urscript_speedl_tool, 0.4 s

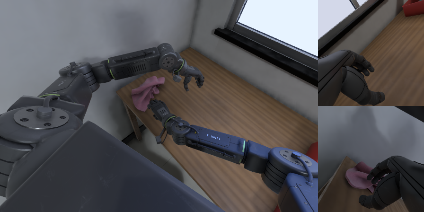R -31 563 332, -31 83 46, -46 -56 69, 32, tips 12 17 104, 18 62 105, 4 61 105, -11 62 102, -23 64 92. L 151 472 402, 18 98 -12, -94 13 -30, 44, tips 13 -11 105, 18 -67 105, 3 -67 105, -11 -68 102, -23 -70 92. Base. Head 32 57. Camera 614, 0 84 54, 100 0 0

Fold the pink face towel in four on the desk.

speedl(in_tool([0.019, 0.023, 0.038, -0.02, 0.03, -0.05]), a=5) # right
rq_move(154) # right
set_thumb([0.000, 0.000, 0.000]) # right
set_index([0.000, 0.000, 0.000]) # right
set_middle([0.000, 0.000, 0.000]) # right
set_ring([0.000, 0.000, 0.000]) # right
set_little([0.000, 0.000, 0.000]) # right
speedl(in_tool([-0.001, 0.001, 0.000, 0.00, 0.00, 0.00]), a=5) # left
rq_move(116) # left
set_thumb([0.000, 0.000, 0.000]) # left
set_index([0.000, 0.000, 0.000]) # left
set_middle([0.000, 0.000, 0.000]) # left
set_ring([0.000, 0.000, 0.000]) # left
set_little([0.000, 0.000, 0.000]) # left
set_base([0.000, 0.000, 0.000])
set_head([0.00, 0.00])
